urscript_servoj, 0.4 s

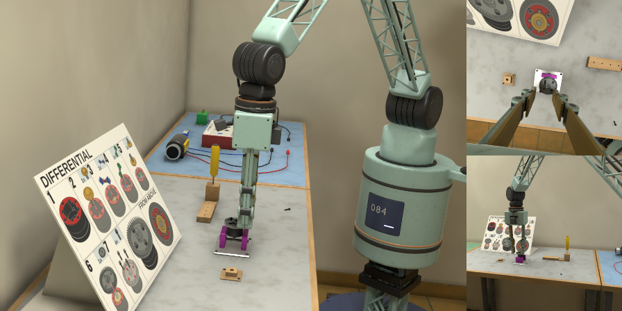R joints 1 40 95 0 45 54, 849 -7 92, 0 0 -100, -82 -57 0, 47. Torso joints 50. Base. Camera 1839 758 584, -74 -61 -28, -65 76 7
servoj([0.0102, 0.6959, 1.6516, 0.0040, 0.7910, 0.9459])
rq_move(187)
set_torso([0.050])
set_base([0.000, 0.000, 0.0000])

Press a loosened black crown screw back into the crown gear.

servoj([0.0063, 0.6999, 1.6430, 0.0027, 0.7972, 0.9511])
set_base([0.000, 0.000, 0.0002])
